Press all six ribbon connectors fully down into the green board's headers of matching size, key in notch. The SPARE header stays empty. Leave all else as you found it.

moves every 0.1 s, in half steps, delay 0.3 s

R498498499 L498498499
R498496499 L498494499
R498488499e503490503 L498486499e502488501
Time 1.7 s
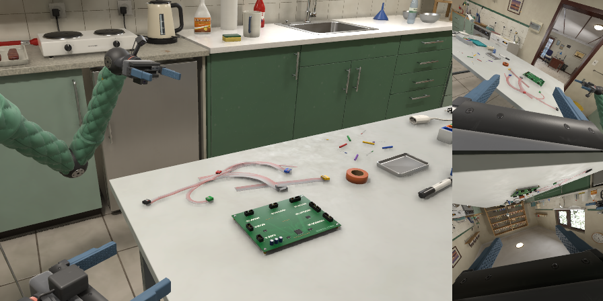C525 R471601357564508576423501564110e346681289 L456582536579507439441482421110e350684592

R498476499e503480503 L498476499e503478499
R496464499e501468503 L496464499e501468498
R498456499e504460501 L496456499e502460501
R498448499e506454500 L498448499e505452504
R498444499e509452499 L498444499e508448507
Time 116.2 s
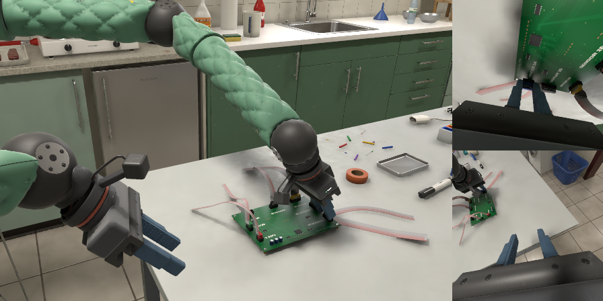C525 R485596355569571517524500403041e363528255 L558630431544588520454503589021e459539515

L499500502506500494500
L497502501509500484500
L498502499510500482500e501500469
L497502497509500486500
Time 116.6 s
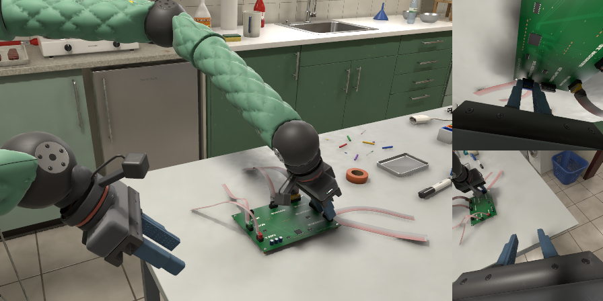C525 R485596355569571517524500403041e363528255 L558630431544587523454500589021e459539513

L496502499504500493500
hold
L496506501
L496508501
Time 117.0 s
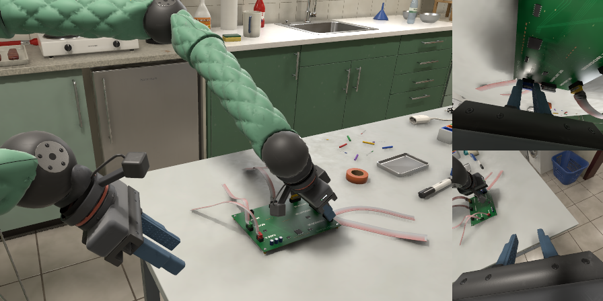C525 R485596355569571517524500403041e364528255 L558630431553580529453499588021e459537511

hold
L496508499
hold
hold
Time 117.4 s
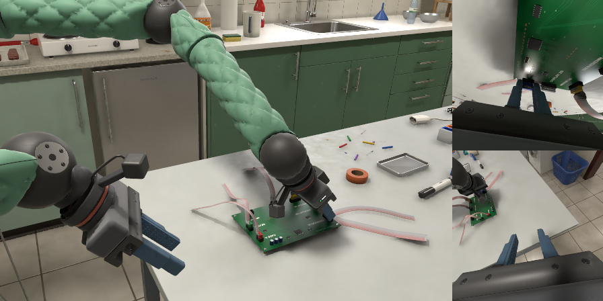C525 R485596355569571517524500403041e364528255 L558630431554579529453499588021e459537511

L496510499
L498514499
L498516499
L496514499
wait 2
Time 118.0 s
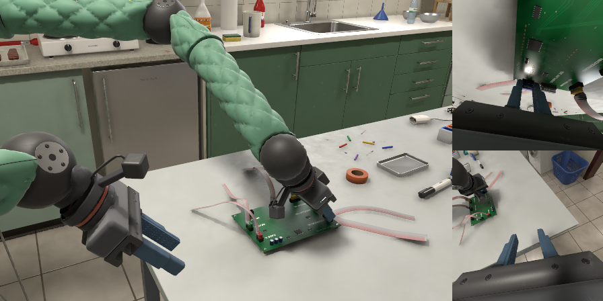C525 R485596355569571517524500403041e364528255 L558631431554579529453499588021e459537510

hold
L496510499
L496506499
L496504499
L496502499497500503510
L496502499497500503508
hold
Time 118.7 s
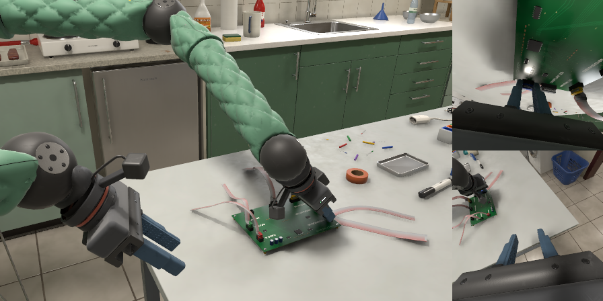C525 R485596355569571517524500403041e364528255 L558631431554579529453499588021e459537510

hold
L497488503
L497472503
R497496503 L499460504
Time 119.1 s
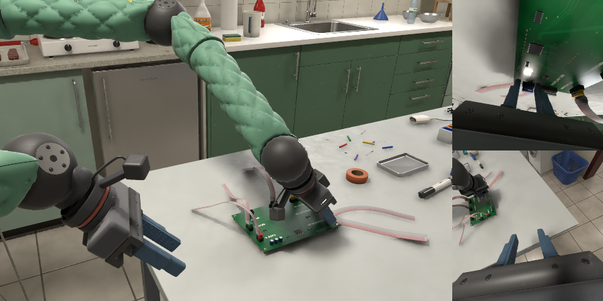C525 R485596354568571517524500403041e363528255 L558632430552580528453499588029e459537510

L508468507
L515486511500502500500
L512498508
L505500506
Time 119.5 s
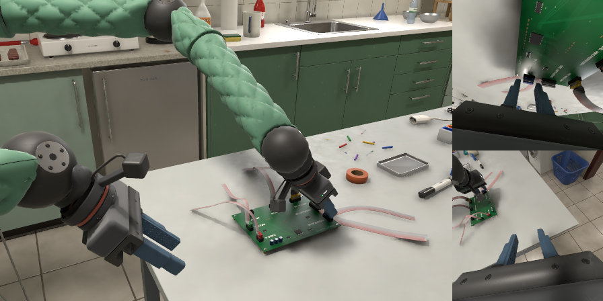C525 R485596355569571517524500403041e363528255 L558626431552580528453500588029e459534512

hold
L497496503501500498481
hold
hold
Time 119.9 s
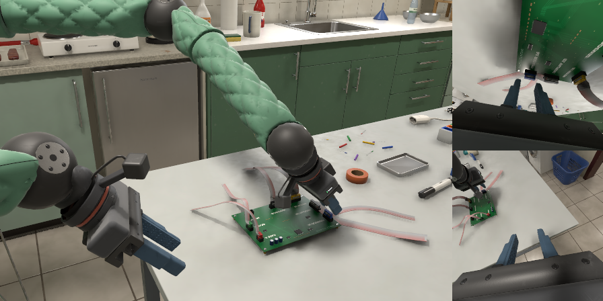C525 R485596355568571517524500403041e363528255 L560626432553580528454499589029e459535512

hold
hold
L497502501
L497504501
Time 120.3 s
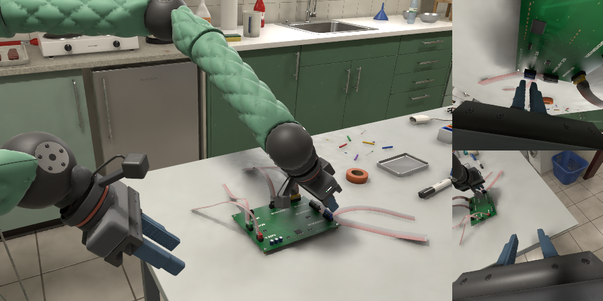C525 R485596355569571517524500403041e363528255 L560626432553580528454499589010e459535512

L497506501
L499506502
L499506504
L499510504
L499514504
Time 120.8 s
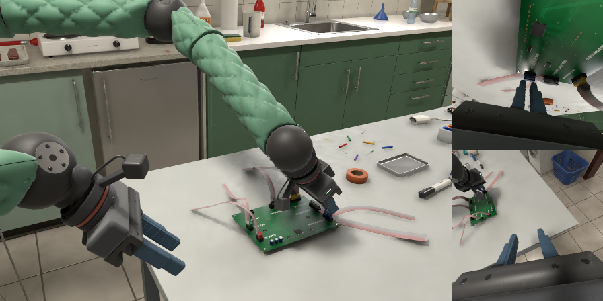C525 R485596355569571517524500403041e363528255 L560627432553580528454499589010e459535512

L499518504
L499522504
L501524504
L501528504
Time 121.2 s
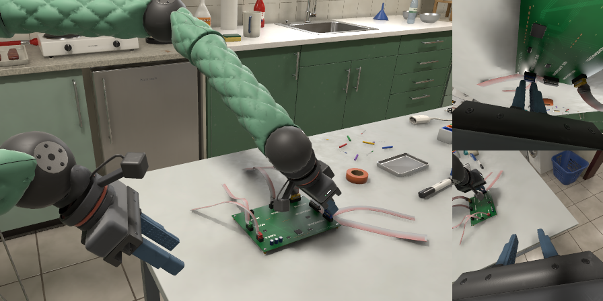C525 R485596355569571517524500403041e364528255 L560627432554580528454500589010e459536511

L499530504
L499528504
L499524504
L499508504497500503500
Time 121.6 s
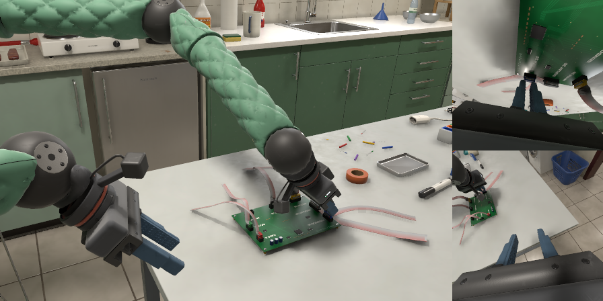C525 R485596355569571517524500403041e364528255 L560628432554579528454500589010e459537511

L499492504
L499488504
hold
hold
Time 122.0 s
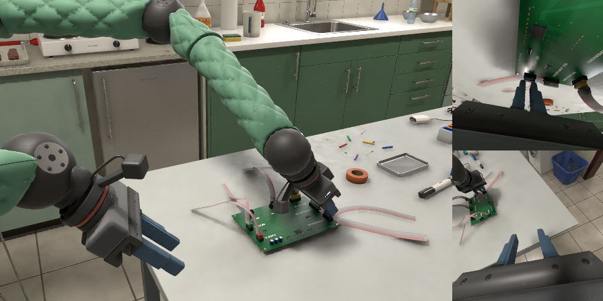C525 R485596354568571517524500403041e364528255 L560628432554580528454500589010e459536511

hold
L496494501
L497498501
L499500502
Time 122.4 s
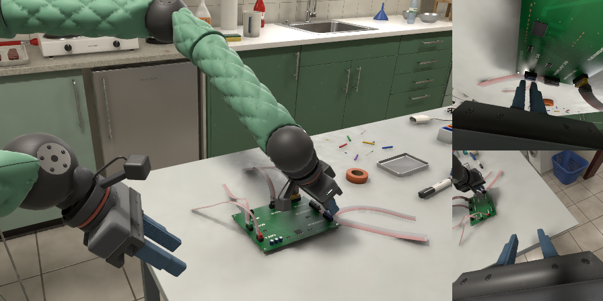C525 R485596354569571517524500403041e363528255 L560627432553580527454500589010e459535512

hold
hold
hold
L496472501
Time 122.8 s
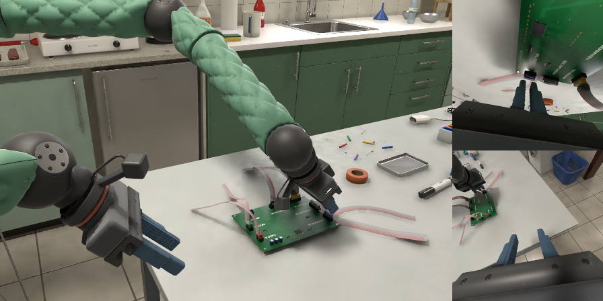C525 R485596355569571517524500403041e363528255 L560627432553580527454500589010e459535512

L492444500500500500512
L485420495
L478412491500500500537
L473402487
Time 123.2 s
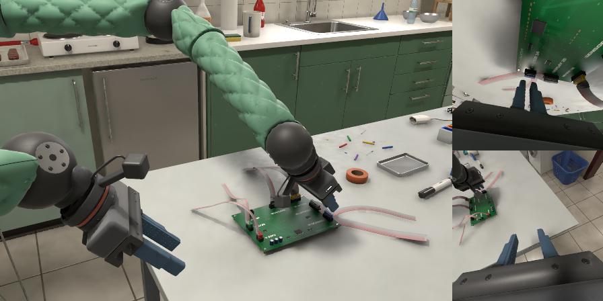C525 R485596355569571517524500403041e363528255 L560622432553580527454500589011e459532513

L469402486500500500517
L463404484
L463412484
L476444490
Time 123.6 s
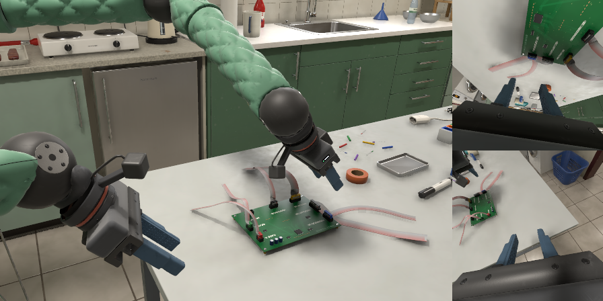C525 R485596355569571517524500403041e363528255 L555603429553580527454500589060e459521517

hold
L499498504
hold
hold
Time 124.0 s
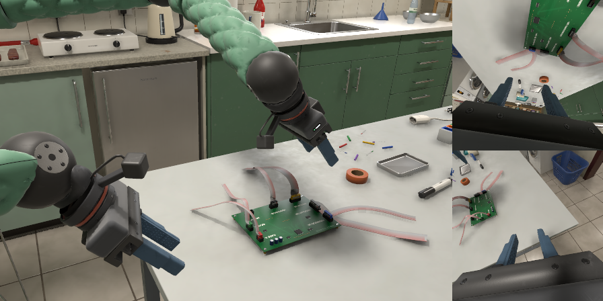C525 R485596355569571517524500403041e363528255 L550591426553580527454500589060e458514518

hold
L497494503
L497494503
hold
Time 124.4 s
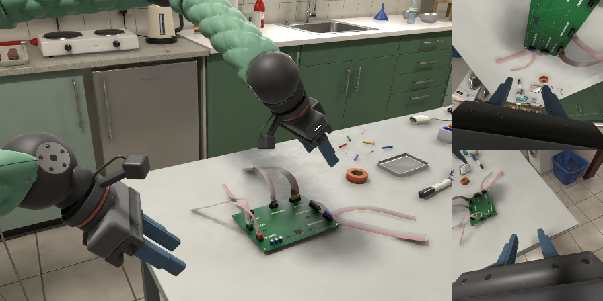C525 R485596355569571517524500403041e363528255 L550592427553580528454500589060e458514518

hold
hold
hold
hold
